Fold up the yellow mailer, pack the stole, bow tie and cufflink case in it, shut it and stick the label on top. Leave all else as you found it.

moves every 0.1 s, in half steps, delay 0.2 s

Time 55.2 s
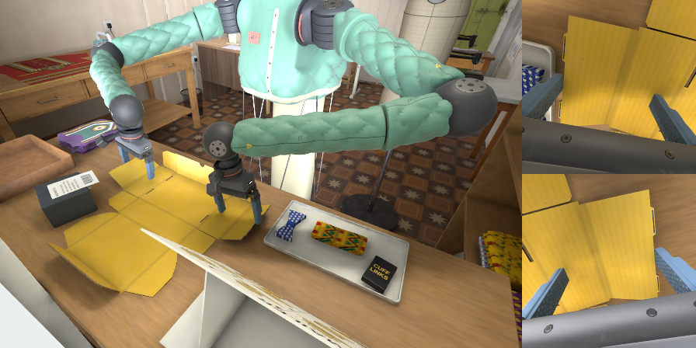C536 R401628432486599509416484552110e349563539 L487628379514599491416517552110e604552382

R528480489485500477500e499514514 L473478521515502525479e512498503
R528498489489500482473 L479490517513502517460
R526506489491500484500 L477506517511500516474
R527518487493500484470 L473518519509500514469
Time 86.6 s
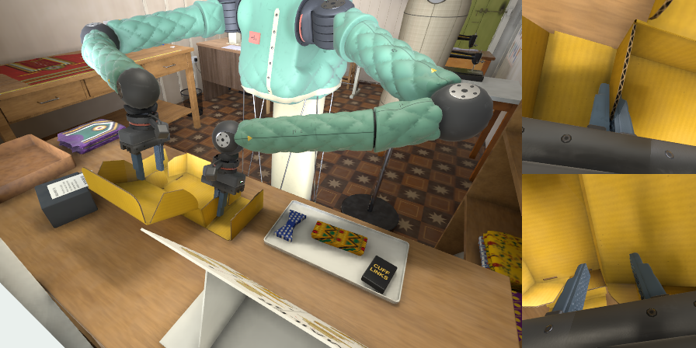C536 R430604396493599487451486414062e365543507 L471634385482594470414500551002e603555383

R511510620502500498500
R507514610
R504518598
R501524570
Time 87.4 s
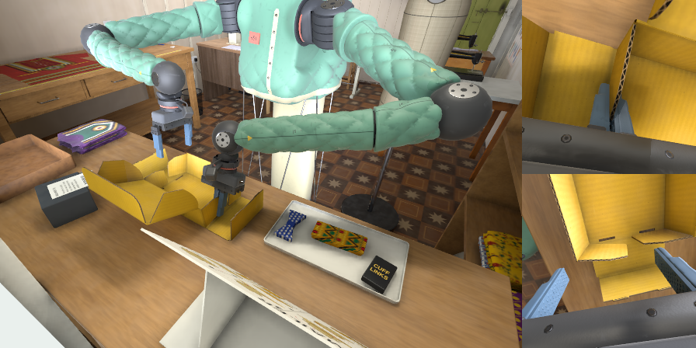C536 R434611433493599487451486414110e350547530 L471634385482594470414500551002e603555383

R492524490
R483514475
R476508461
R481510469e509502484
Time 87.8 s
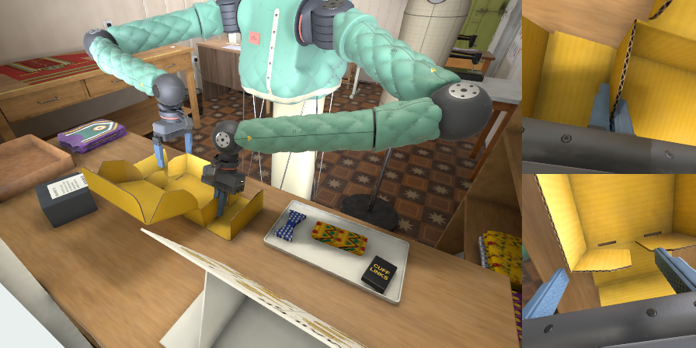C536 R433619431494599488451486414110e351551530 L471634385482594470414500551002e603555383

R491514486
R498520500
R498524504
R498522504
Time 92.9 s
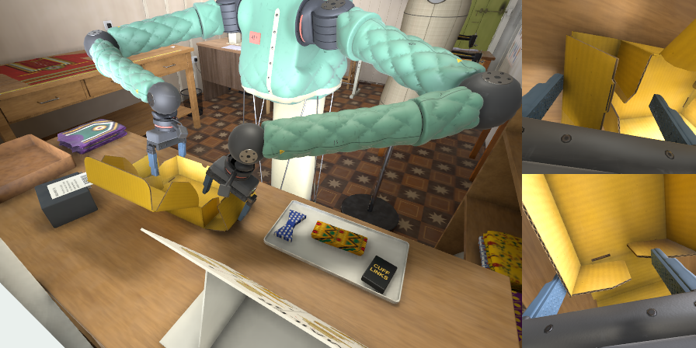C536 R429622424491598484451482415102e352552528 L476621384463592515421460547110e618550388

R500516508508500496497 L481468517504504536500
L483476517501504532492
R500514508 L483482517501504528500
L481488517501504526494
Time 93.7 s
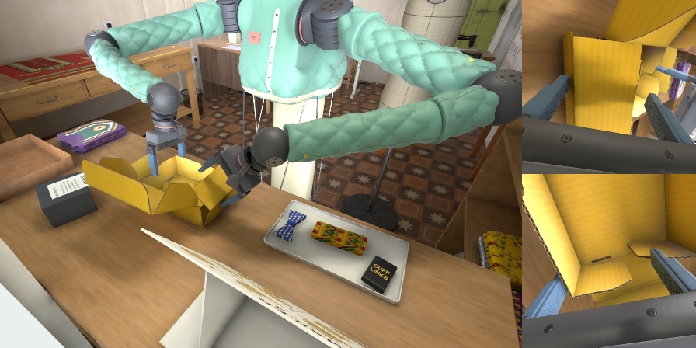C536 R429622424491598484451482415100e352552528 L469612389430568521447430548090e630551394

L502512500
L508514496500500500485
L506514496496498494500
L502512498491496486496
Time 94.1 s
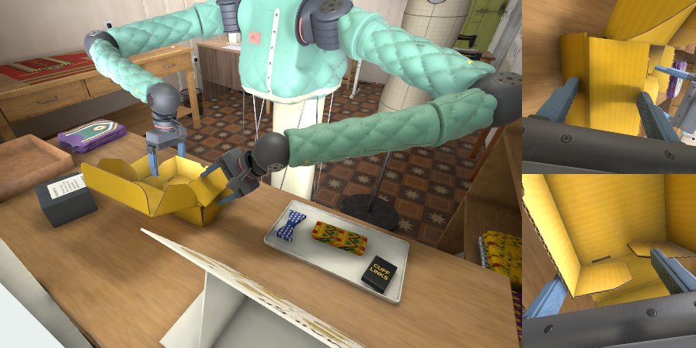C536 R429622424491598484451482415100e352552528 L468615389428566522449429548065e630552394

L496510502481492473500
L492508504472488461500e447492468
L492508504466486459500
L494510500464484462494
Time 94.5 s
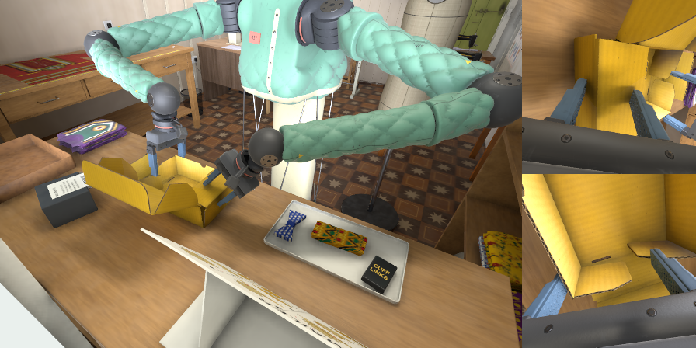C536 R429622424491598485451482415100e352552528 L469618389437576512439441552056e628552393

L498512500464484466500
L500512500467484471494
R502512508 L502516496465484476500
R504508510508500496504 L506520494465484478491
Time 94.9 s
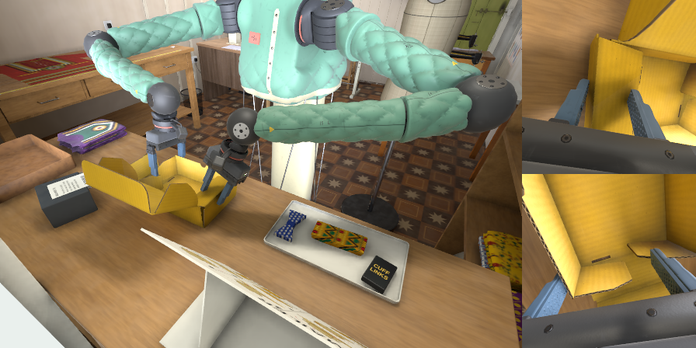C536 R429622424491598484451482415100e352552528 L468620389459590485421473555045e616552387

R504502510 L510526492465486486500
R502498508508500496503 L514532489468488491480e472520493
R502498506 L517538485468492497500
R502496504 L521542483468494497469
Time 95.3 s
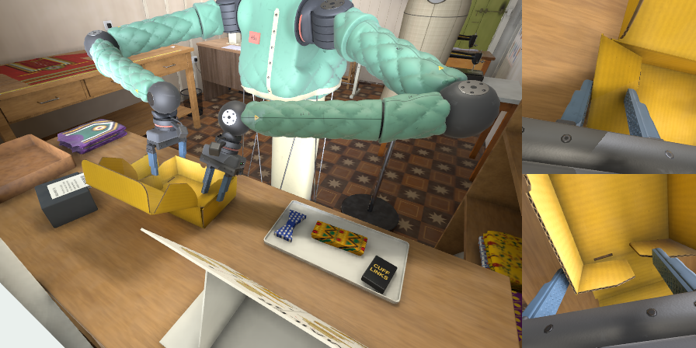C536 R429622426492599486451483414107e352552528 L468620389468587461415492551041e608555384

R502496502 L521544487472494497500
L523546485476494497460
L523548485484496493500
L521550485489496488466
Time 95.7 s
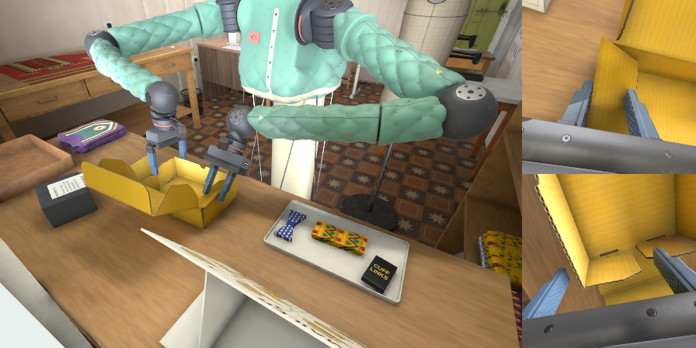C536 R429622426493599488451486414107e352552528 L469620388462575445414493550040e609557385

L516552489
L516558489499496482490
L506536494499498488500
L504526500
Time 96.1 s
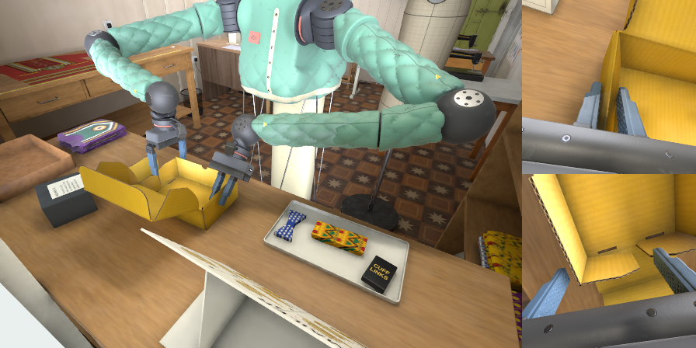C536 R429622426493599488451486414107e353552528 L471626386463571440413496549029e610560386

L504532500
L502536498e486516499
L502534498494500500480e488514499
hold
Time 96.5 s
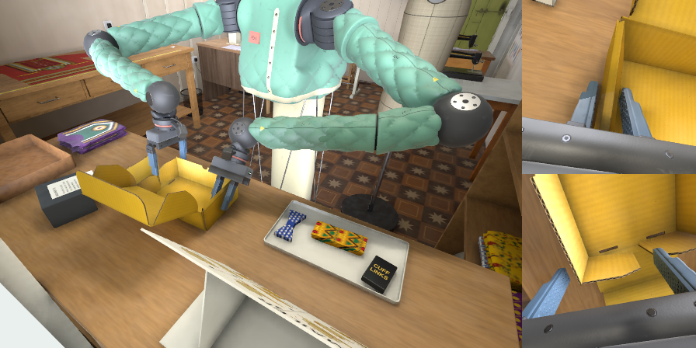C536 R430621426493599488451486414107e352552528 L472628386467574442413499549029e609561386

hold
L500524496
hold
L498524496488502505494
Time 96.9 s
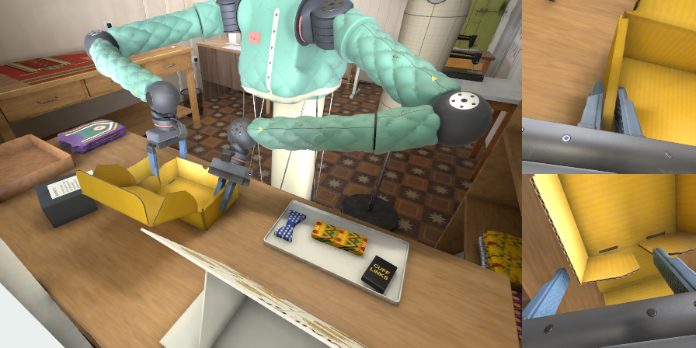C536 R430621426493599488451486414106e352552528 L472629386469576443412500548015e607560385

hold
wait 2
L496514494490504506505
L492504492490502506507
L490494490
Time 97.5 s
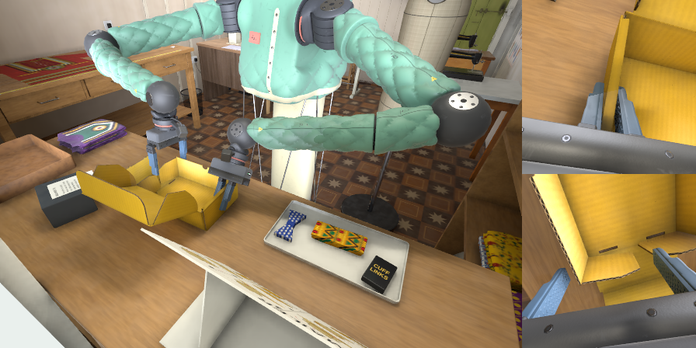C536 R430621426493599488451486414106e352552528 L472629386469576442412500547014e607561385

L487486489488502505490
L490484494
L494488500494500502487
hold
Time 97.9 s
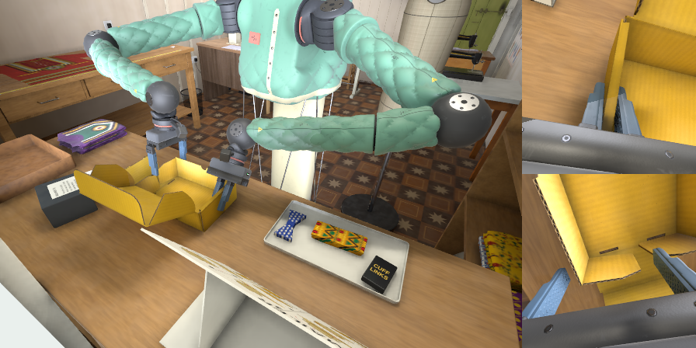C536 R430621425493599488451486414107e352552528 L471628385467574441412500548013e607561385

hold
L500494502498498500500
L500496502500500500500
L498498502502500500500
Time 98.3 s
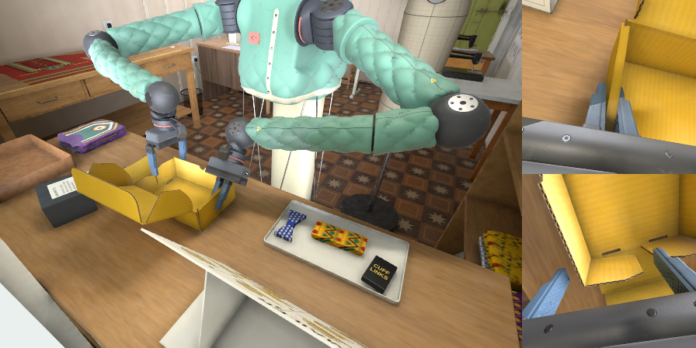C536 R429621426493599488451486414107e352552528 L470627385467573440412500548009e607561385

hold
hold
hold
R498490502 L500504504498500502507
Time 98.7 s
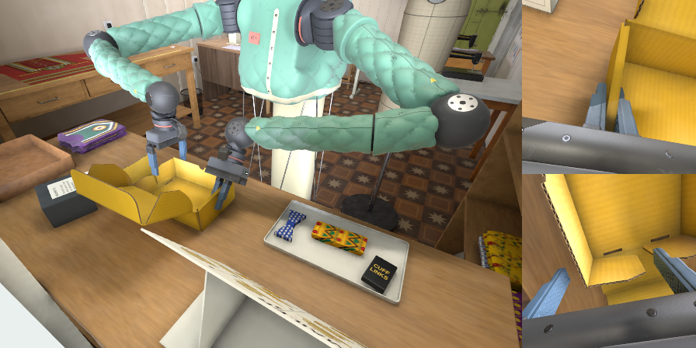C536 R430621426493599488451486414107e352552528 L470627384468573440412500548009e606561385

R498482500 L500512502496500502500
R494484496 L500518502
R492494490500498500503 L502526504
R487500487500496500500 L502532504e490516500
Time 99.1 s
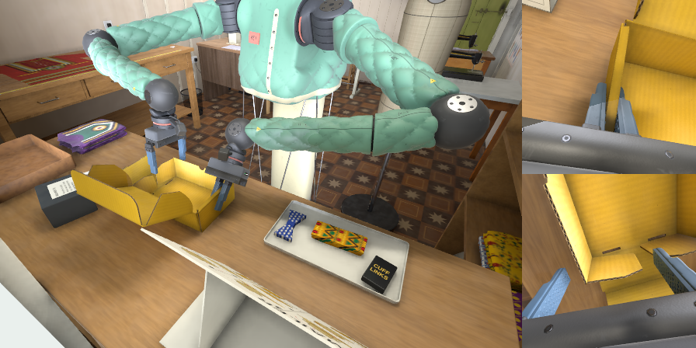C536 R429619425493599488451486414107e352551528 L470628384467573440412500548009e606561385

R485502487 L502534502e490516500
R488508491 Le492516500
R494514494500498500496 L500528500
R498520498
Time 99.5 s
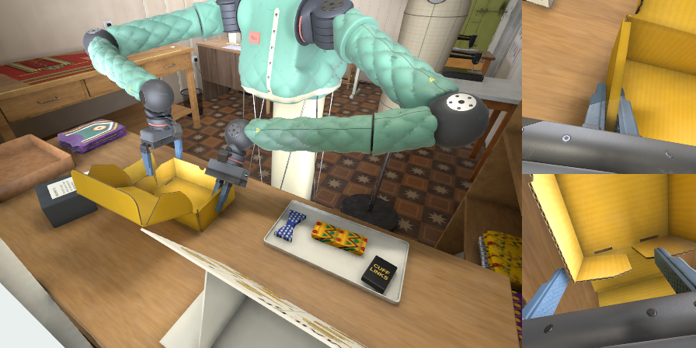C536 R427619423493599488452486413110e352551527 L470629385468575442412500548009e606561385

R498526498500500500500
R498524500 L500528500
R496520498 L500530500492500504510
hold
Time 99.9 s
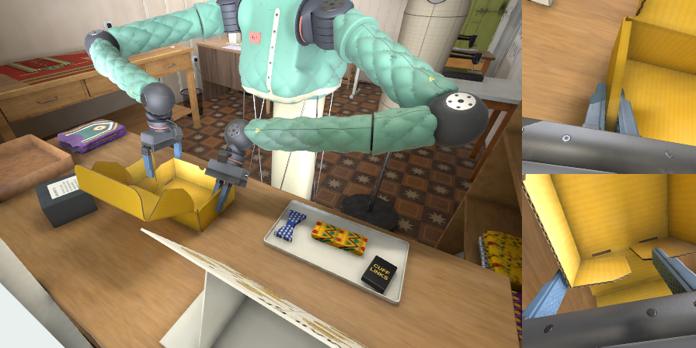C536 R427622422492599486453484413105e353552527 L470629385469575442412500547009e605561385

R496508498506500496506 L500530500490502506504
R496494500
R498476504e500484496
R500454506
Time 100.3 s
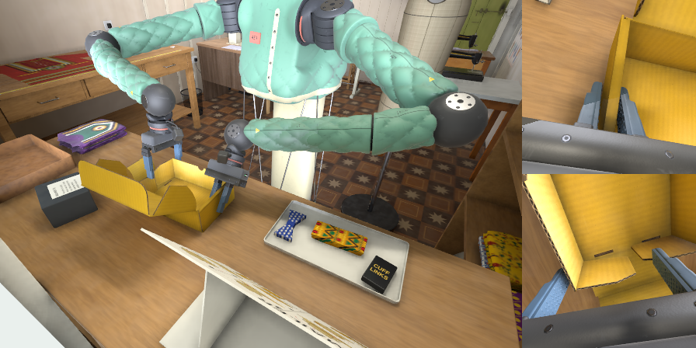C536 R427622422492599486453484413105e353553527 L470630385468576443412499548015e605561385

R504436508
R504436508
R500444506500502500500
R494464502500514498500
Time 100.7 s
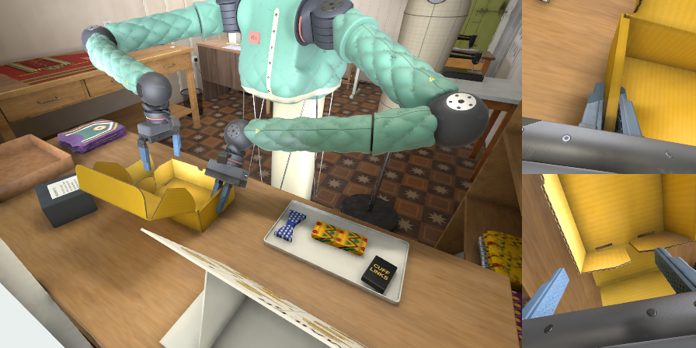C536 R427613423494599488453486413110e352548527 L470630385469576443412499548014e606561385

R486482499502530494500
R476492495502548490500e500506502 L500524496
R472494493504558490500 L502522496
R470494491504564490500 L502518496
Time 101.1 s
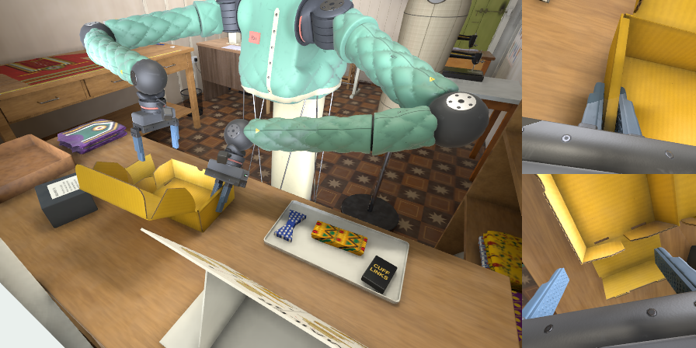C536 R425607423495599489440488421110e351545528 L470630385469576444412499548014e606561385

R470494493503566488500 L502516496
R470496495501564488500 L500514498
R472496495502564490500 L500512498488500505500
R474500497504566492500e500514504
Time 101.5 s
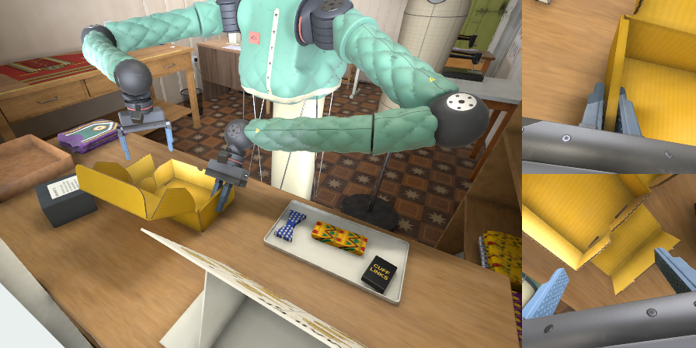C536 R418606421499600493410496456110e351547530 L470629385468576443412499548013e606561385

R474502497504564494500e502510500
R474502497504564494500e502512500
R474504497504566494500 L502514498490500504486
R474508499504564494500
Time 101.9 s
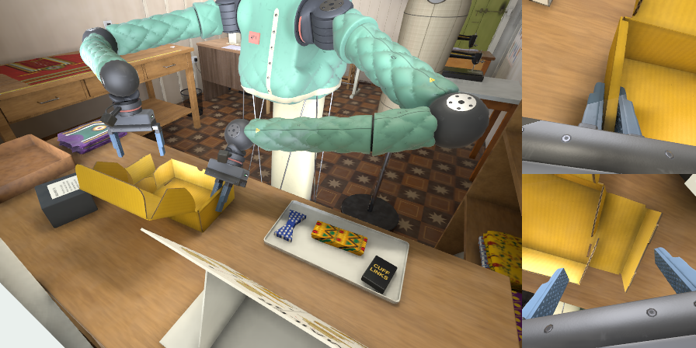C536 R413606419502600495400502501110e350550532 L470629385468575442412500548013e606561385

R478510499504556496500
R486518499504538498500
R496532500502518498500
R502558500e510530494
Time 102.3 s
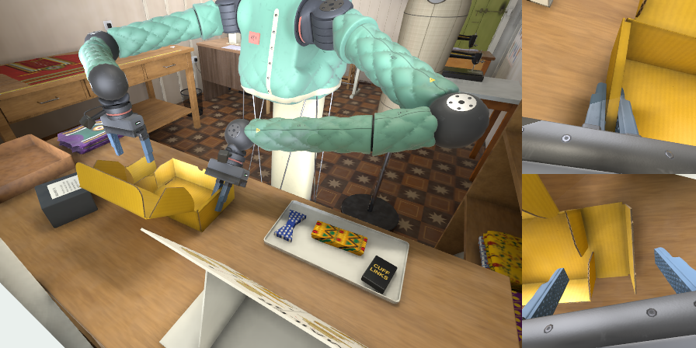C536 R408608419504600497410505543110e350553534 L470629385468575442412500548009e606561385

R504578498e512538493
R506582498e516544489
R506576500e514542493
R504544500
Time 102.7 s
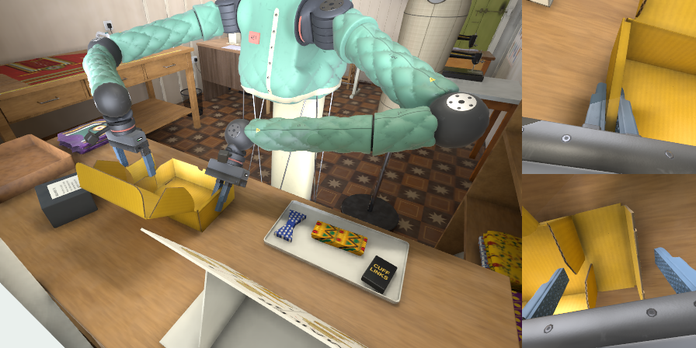C536 R408622418505600498412505547110e351558533 L470629385468575442412500548009e606561385

R502514502
hold
hold
R500510498498502500500
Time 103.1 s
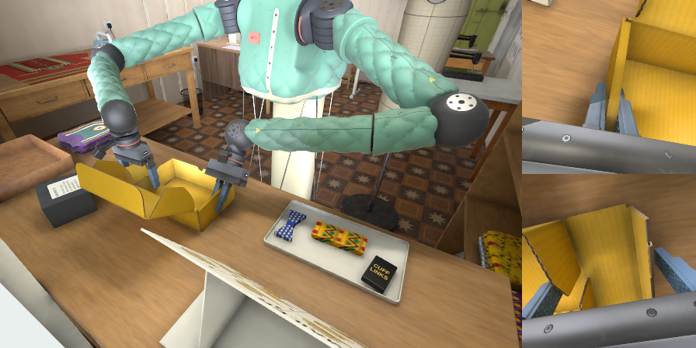C536 R409630418505600498412505547110e353563533 L470629385468575442412500548009e606561385

R504522494498504498500
R510520494498502496500
R514508493
R512498493498500496500
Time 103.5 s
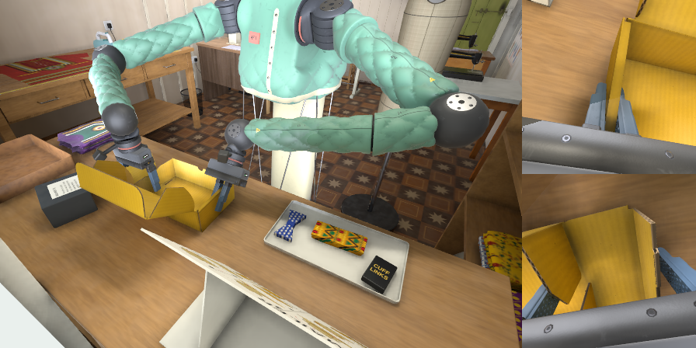C536 R410633417506600497413506549110e353565533 L470629385468575442412500548009e606561385

R510492496496500494500
R506478498493500486500
R504464500487500481500
R504454502481500475500
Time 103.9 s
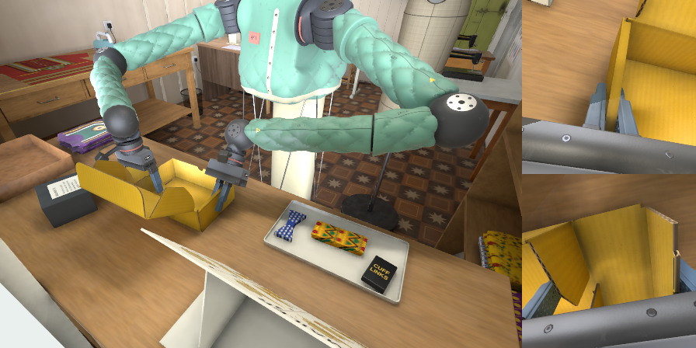C536 R412633415509599495413511548110e354567532 L470629385468575442412500548009e606561385

R506450502475500471500
R512450499473498469500e486524553
R516452497473498469500
R520456495473498471500
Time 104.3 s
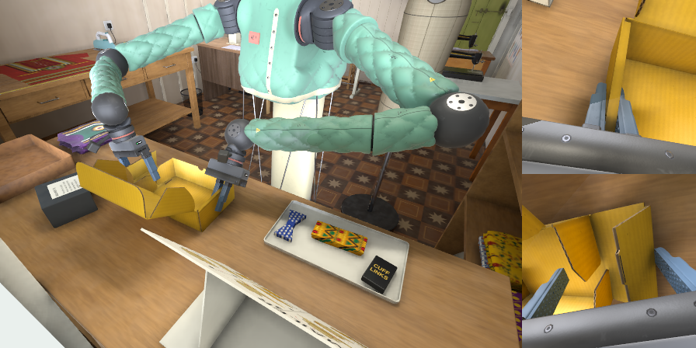C536 R413623415527594480417533545110e351570541 L470629385468575442412500548009e606561385

R524462493471498473496
R526472493473496477500
R524480495475496481492
R522484495477496483500
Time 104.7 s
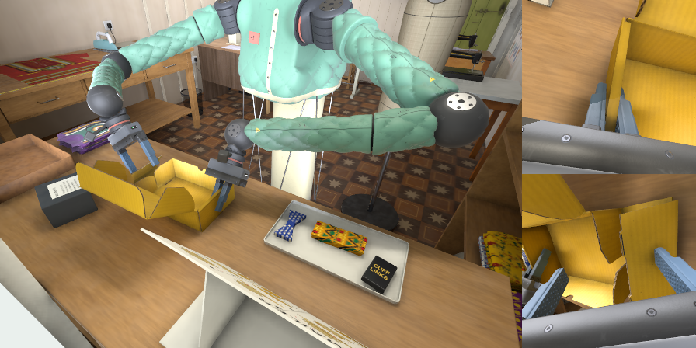C536 R416615414545582463425556534109e349575551 L470629385468575442412500548009e606561385

R522490495479498487494
R522496493481498489500
R520502493484496491494
R512506497
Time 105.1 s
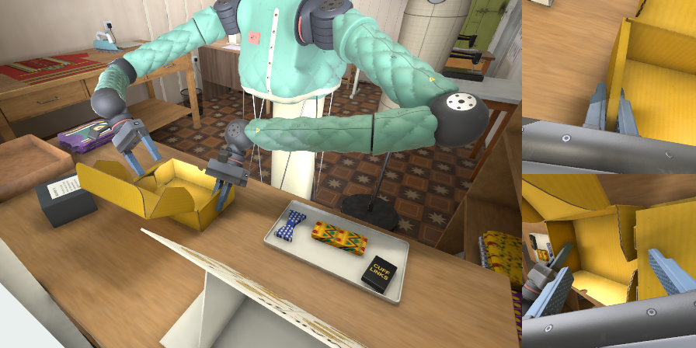C536 R421612412553570453430568523096e350582557 L470629385468575442412500548009e606561385

R504508500496500498484
R496512502
R488516505500500502485
R488512505502502506500e498492494
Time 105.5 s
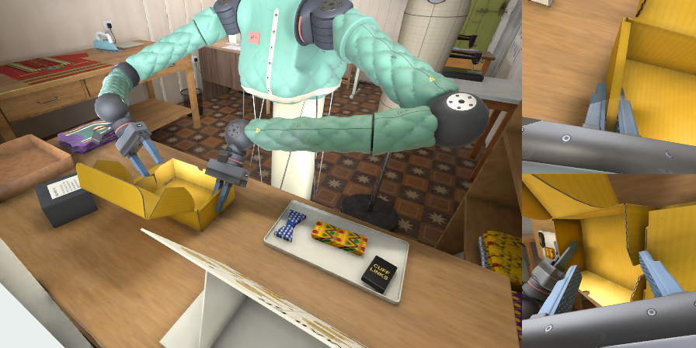C536 R423614411556566450432571518074e352587558 L470629385468575442412500548009e606561385

R494510502505504514497
R502510498511508532500
R506510498518512547500
R504508498518516551500
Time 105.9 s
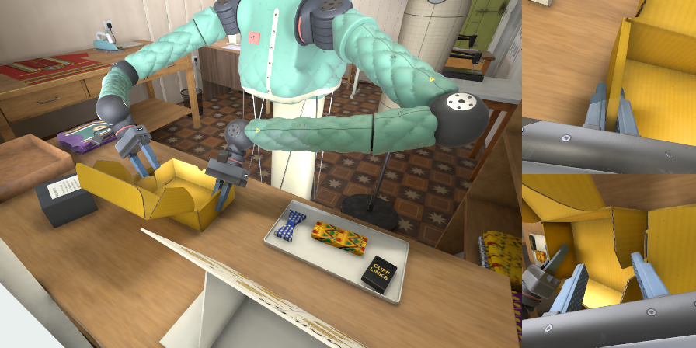C536 R421617411550571450428566521056e351585558 L470629385468575442412500548009e606561385

R502510498514518549494
R498512500508516546500
R496514500506516544494
R494516502504516542500
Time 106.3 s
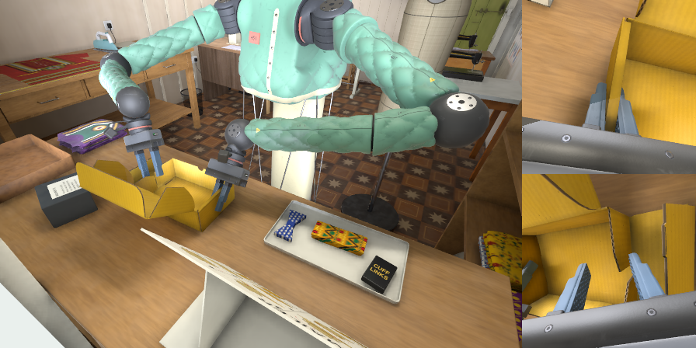C536 R422620410516588456413534536050e351575546 L470629385468575442412500548009e606561385

R494516502500514540491e516486453
R488514507492512534500e509492474
R488510509483508527488
R486508511479506523500
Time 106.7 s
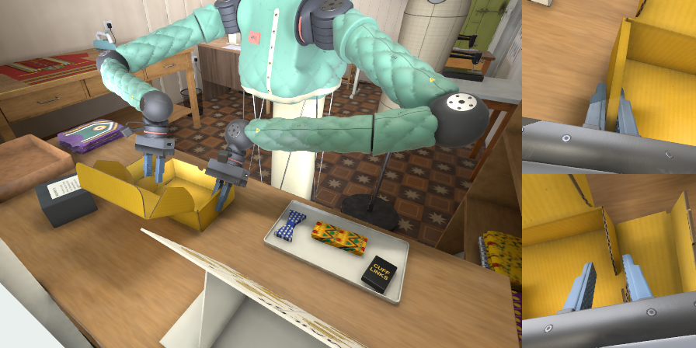C536 R420624410485589457411507546035e353571536 L470629385468575442412500548009e606561385

R488506509479504519487
R490506506481502515500
R494506506480500511490
R498506506486500507500
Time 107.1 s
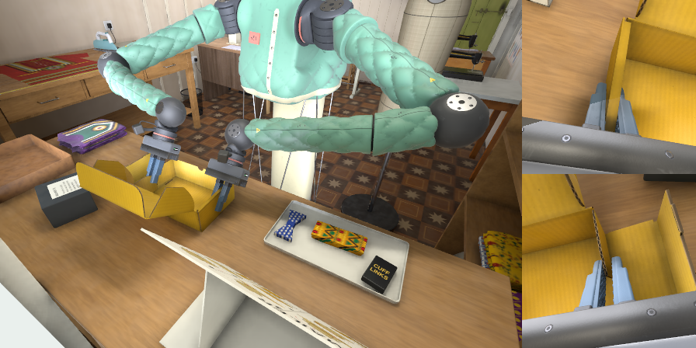C536 R418625412470578446413500549010e353572537 L470629385468575442413500549009e606561385

hold
R496508504496502502500
hold
hold
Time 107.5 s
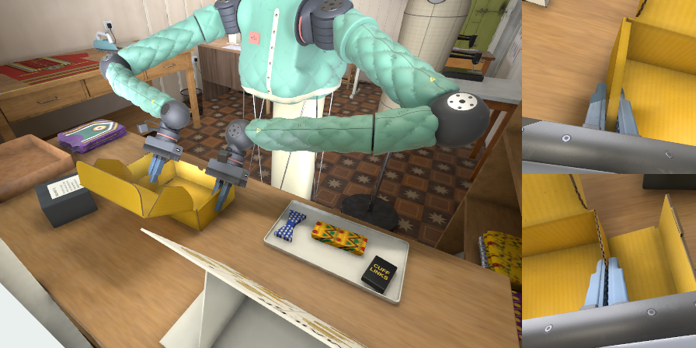C536 R418625412467573440412500548002e353575539 L469629385467575443413500550009e606561385

R496508504
R496510504
R496514504
R496520504498504502510e506512498
R496530504498504502506e506514498
R498540504e508522500
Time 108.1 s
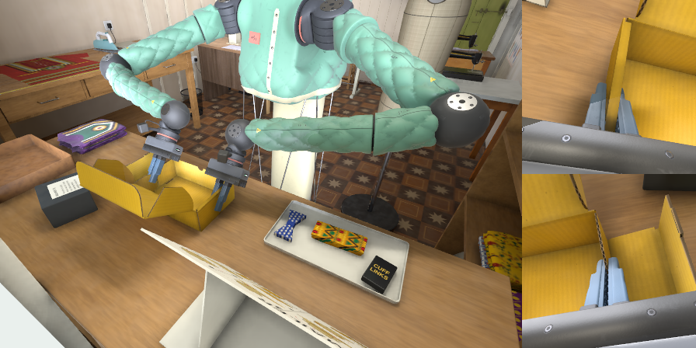C536 R418625412467573439412500547002e353575540 L469629385467575443413499550009e606561385

R502548504e510526500
R502554506
R502556506
hold
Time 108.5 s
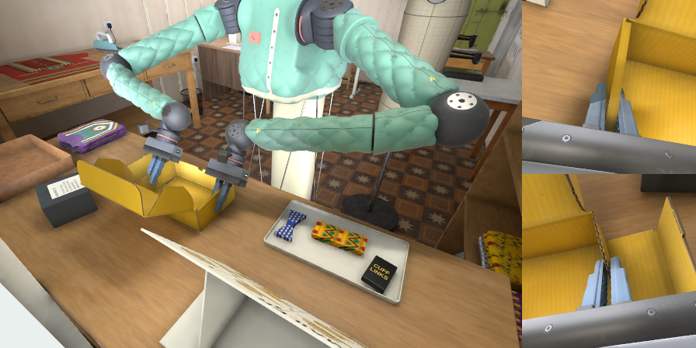C536 R417626412465571439413499549007e353575539 L469629385467575442413499550009e606561385

R498500500500500500500 L498500500500500500500
hold
hold
hold
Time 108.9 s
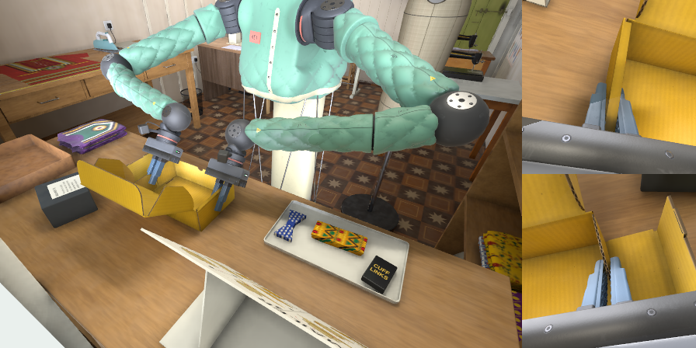C536 R417626412465572440413499549006e353575539 L469629385467575443413499550009e606561385

hold
R504490508498500500507 L502504502
R504484508500500498515e500490496 L502508502
R504472510504500498500e498484494 L502512502
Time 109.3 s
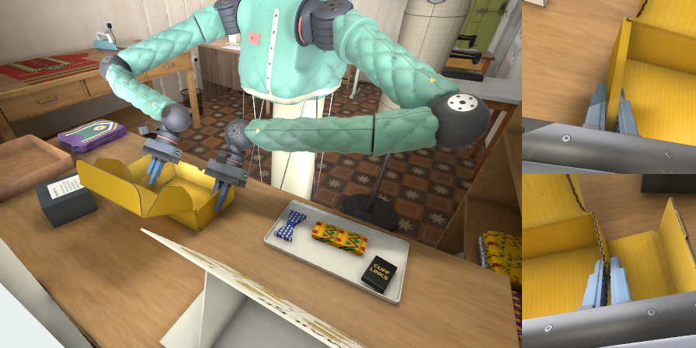C536 R416626411465571439413499549006e353576540 L469629385467575444414499550009e606560385

R507462512508500496508e496478492 L500516502
R511452520516500489500e493468488
R511444524525500485515
R507452520531500481500
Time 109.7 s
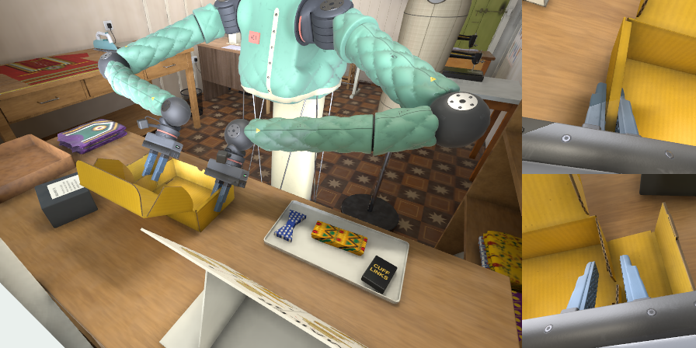C536 R418622413466573441413499549029e353572539 L469629385467576444413499550009e606560385

R499462512535500476526
R476476509543500472500
R456482510549498468532
R447488512549498466500e500478490
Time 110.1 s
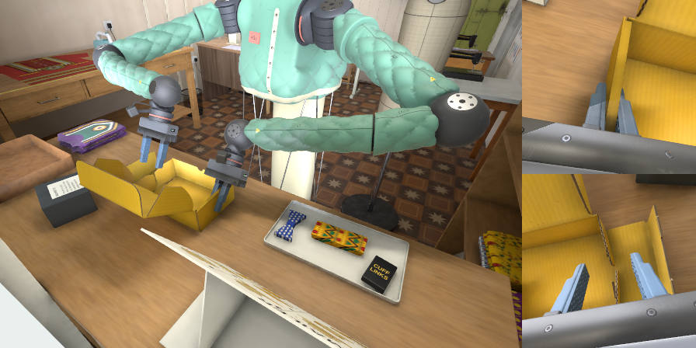C536 R419612416477588458413501549065e351564537 L469629385467576444413499550009e606560385

R445490512545500468519 L500516502
R464498508531500479500
R484516505516500489500
R498548502
